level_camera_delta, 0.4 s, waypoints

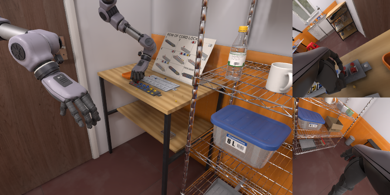R -205 303 478, 0 100 0, 94 0 -35, 96, tips 15 -12 123, 26 105 124, 5 106 125, -16 106 122, -40 102 103. L -57 448 1096, 0 100 0, 66 0 75, 0, tips 15 -35 109, 22 -55 110, 5 -44 67, -12 -41 59, -27 -39 54. Base. Camera 1273, 0 45 89, 100 1 0

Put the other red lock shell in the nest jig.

R500500500t500500500i500500500r500500500 L500508501500500500501t501496499i500504498m500500500r500500500l500500500 B500500500
